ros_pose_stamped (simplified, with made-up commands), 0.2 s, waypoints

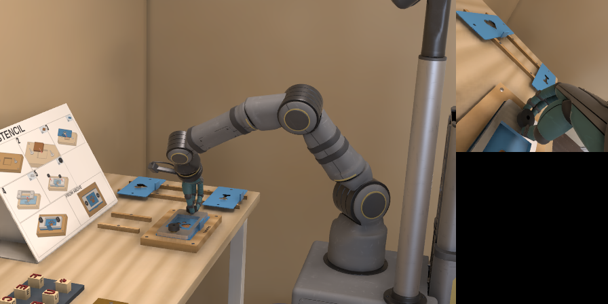R 485 -68 894, 1 0 -100, -10 -99 0, 17, tips 6 24 104, 21 54 105, 6 53 106. Base. Camera -50 1587 1549, 25 -93 -28, -96 -27 4
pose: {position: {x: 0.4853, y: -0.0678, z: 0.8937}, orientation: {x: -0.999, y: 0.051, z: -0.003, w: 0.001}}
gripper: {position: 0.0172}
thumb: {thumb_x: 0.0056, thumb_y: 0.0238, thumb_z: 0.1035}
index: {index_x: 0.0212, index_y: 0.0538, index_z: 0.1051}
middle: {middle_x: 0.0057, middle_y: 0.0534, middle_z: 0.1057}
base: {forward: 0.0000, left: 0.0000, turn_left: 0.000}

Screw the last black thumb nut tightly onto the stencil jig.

pose: {position: {x: 0.4853, y: -0.0676, z: 0.8944}, orientation: {x: -0.992, y: 0.125, z: -0.003, w: 0.001}}
gripper: {position: 0.0014}
thumb: {thumb_x: 0.0236, thumb_y: 0.0508, thumb_z: 0.0925}
index: {index_x: 0.0172, index_y: 0.0388, index_z: 0.0991}
middle: {middle_x: 0.0044, middle_y: 0.0396, middle_z: 0.0990}
base: {forward: 0.0002, left: 0.0000, turn_left: 0.000}
